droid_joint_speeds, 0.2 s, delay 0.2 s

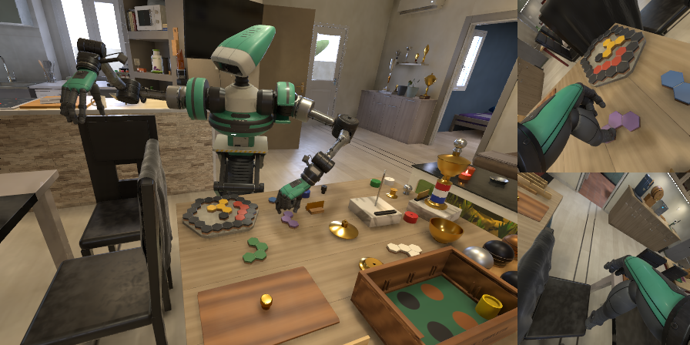R joints -17 92 55 101 90 -83 13, 465 -452 370, 0 0 -100, 100 0 0, 96, tips 15 -12 123, 21 106 124, 4 106 125, -13 107 122, -28 104 102. L joints 69 62 -75 98 105 -56 -55, 482 200 53, 1 0 -100, -20 98 0, 29, tips 15 -16 125, 15 -77 125, 6 -43 75, -10 -40 66, -21 -39 60. Torso joints 237. Base. Camera 1247 59 551, -91 3 -41, 1 100 5

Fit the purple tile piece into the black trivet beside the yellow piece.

[0.00, 0.01, 0.00, 0.00, 0.00, 0.00, 0.00, 0.00, 0.000, 0.000, 0.000, 0.000, 0.000, 0.000, 0.000, 0.000, 0.000, 0.000, 0.000, 0.000, 0.000, 0.000, 0.000, -0.12, -0.07, -0.02, -0.12, 0.02, 0.05, -0.20, 0.70, 0.000, 0.000, 0.000, 0.000, 0.000, 0.000, 0.000, 0.000, 0.000, 0.000, 0.000, 0.000, 0.000, 0.000, 0.000, 0.000, 0.000, 0.000, 0.00]
